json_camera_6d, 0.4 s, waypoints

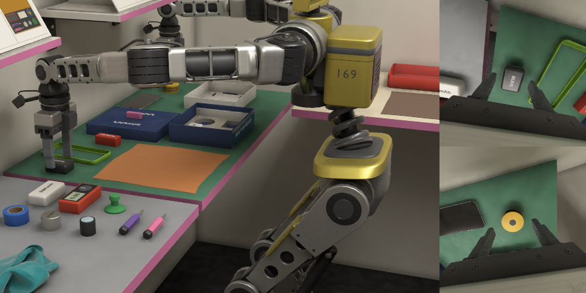R -159 -236 2333, 0 94 34, 33 -32 89, 78. L -374 25 1693, 0 94 34, 32 -32 89, 68. Base. Camera 639, 0 -94 -34
{"right": {"position": [-0.159, -0.236, 2.333], "rotation": [-0.943, -0.116, 0.312, 0.333, -0.322, 0.886], "gripper": 0.078}, "left": {"position": [-0.374, 0.025, 1.693], "rotation": [-0.948, -0.113, 0.298, 0.319, -0.323, 0.891], "gripper": 0.068}, "base": [0.000, 0.000, 0.000]}

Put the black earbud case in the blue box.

{"right": {"position": [-0.159, -0.236, 2.333], "rotation": [-0.943, -0.117, 0.312, 0.333, -0.322, 0.886], "gripper": 0.078}, "left": {"position": [-0.374, 0.033, 1.696], "rotation": [-0.951, -0.110, 0.290, 0.311, -0.324, 0.894], "gripper": 0.068}, "base": [0.000, 0.000, 0.000]}
